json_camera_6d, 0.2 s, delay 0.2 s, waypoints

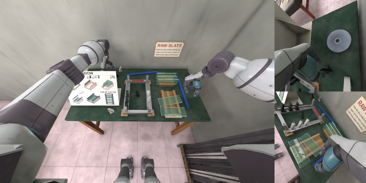R 374 6 639, 20 83 52, -42 -40 81, 24, tips 21 27 153, 23 88 155, 8 54 93. L -257 -209 936, 52 46 72, 64 -77 3, 19, tips 22 -31 153, 22 -86 155, 8 -54 92. Base. Head 0 54. Camera 728, 0 -58 -81
{"right": {"position": [0.374, 0.006, 0.639], "rotation": [-0.883, 0.384, -0.270, -0.423, -0.403, 0.811], "gripper": 0.024, "thumb": [0.021, 0.027, 0.153], "index": [0.023, 0.088, 0.155], "middle": [0.008, 0.054, 0.093]}, "left": {"position": [-0.257, -0.209, 0.936], "rotation": [-0.563, -0.446, 0.696, 0.641, -0.767, 0.027], "gripper": 0.019, "thumb": [0.022, -0.031, 0.153], "index": [0.022, -0.086, 0.155], "middle": [0.008, -0.054, 0.092]}, "base": [0.000, 0.000, 0.000], "head": [0.002, 0.951]}

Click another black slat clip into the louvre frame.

{"right": {"position": [0.373, 0.006, 0.639], "rotation": [-0.883, 0.384, -0.270, -0.423, -0.403, 0.811], "gripper": 0.024, "thumb": [0.022, 0.027, 0.153], "index": [0.022, 0.089, 0.155], "middle": [0.008, 0.055, 0.092]}, "left": {"position": [-0.243, -0.199, 0.953], "rotation": [-0.552, -0.456, 0.698, 0.651, -0.759, 0.019], "gripper": 0.019, "thumb": [0.022, -0.031, 0.153], "index": [0.023, -0.086, 0.155], "middle": [0.008, -0.055, 0.093]}, "base": [0.000, 0.000, 0.000], "head": [0.002, 0.951]}
